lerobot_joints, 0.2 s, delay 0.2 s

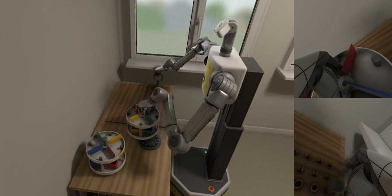R joints -7 82 -35 111 17 -38 81, 469 -553 119, 0 0 -100, 95 -30 0, 34, tips 13 16 134, 16 85 135, 7 47 81, -11 44 72. L joints 29 30 -55 126 7 -98 69, 532 91 197, 1 -1 -100, -100 0 -1, 33, tips 15 -26 134, 25 -75 135, 8 -75 135, -11 -47 60. Torso joints 812. Base. Camera 394 1145 1129, 9 -80 -59, -99 -12 2
{"right_j1.pos": -7.4, "right_j2.pos": 81.9, "right_j3.pos": -35.1, "right_j4.pos": 111.5, "right_j5.pos": 16.8, "right_j6.pos": -37.8, "right_j7.pos": 80.7, "right_grip.pos": 33, "right_thumb_x.pos": 12.9, "right_thumb_y.pos": 16.0, "right_thumb_z.pos": 134.3, "right_index_x.pos": 16.5, "right_index_y.pos": 85.5, "right_index_z.pos": 135.4, "right_middle_x.pos": 6.6, "right_middle_y.pos": 47.3, "right_middle_z.pos": 80.6, "right_ring_x.pos": -10.8, "right_ring_y.pos": 43.7, "right_ring_z.pos": 71.7, "left_j1.pos": 29.4, "left_j2.pos": 30.3, "left_j3.pos": -55.0, "left_j4.pos": 126.1, "left_j5.pos": 7.3, "left_j6.pos": -98.2, "left_j7.pos": 68.7, "left_grip.pos": 32, "left_thumb_x.pos": 14.5, "left_thumb_y.pos": -25.7, "left_thumb_z.pos": 133.8, "left_index_x.pos": 25.4, "left_index_y.pos": -75.3, "left_index_z.pos": 135.0, "left_middle_x.pos": 8.1, "left_middle_y.pos": -75.1, "left_middle_z.pos": 135.2, "left_ring_x.pos": -10.7, "left_ring_y.pos": -47.0, "left_ring_z.pos": 60.1, "t1.pos": 811.7, "forward.pos": 0.0, "left.pos": 0.0, "turn_left.pos": 0.0}

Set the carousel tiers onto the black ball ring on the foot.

{"right_j1.pos": -7.4, "right_j2.pos": 82.0, "right_j3.pos": -35.1, "right_j4.pos": 111.4, "right_j5.pos": 16.9, "right_j6.pos": -37.7, "right_j7.pos": 80.6, "right_grip.pos": 33, "right_thumb_x.pos": 12.7, "right_thumb_y.pos": 15.8, "right_thumb_z.pos": 134.3, "right_index_x.pos": 16.3, "right_index_y.pos": 85.5, "right_index_z.pos": 134.5, "right_middle_x.pos": 6.6, "right_middle_y.pos": 47.4, "right_middle_z.pos": 80.7, "right_ring_x.pos": -10.8, "right_ring_y.pos": 43.7, "right_ring_z.pos": 71.8, "left_j1.pos": 20.6, "left_j2.pos": 39.7, "left_j3.pos": -52.8, "left_j4.pos": 138.1, "left_j5.pos": 6.3, "left_j6.pos": -98.2, "left_j7.pos": 68.1, "left_grip.pos": 18, "left_thumb_x.pos": 20.3, "left_thumb_y.pos": -71.4, "left_thumb_z.pos": 112.7, "left_index_x.pos": 22.5, "left_index_y.pos": -51.9, "left_index_z.pos": 127.1, "left_middle_x.pos": 5.8, "left_middle_y.pos": -50.2, "left_middle_z.pos": 123.9, "left_ring_x.pos": -10.7, "left_ring_y.pos": -46.4, "left_ring_z.pos": 60.4, "t1.pos": 810.9, "forward.pos": -0.1, "left.pos": 0.0, "turn_left.pos": 0.0}
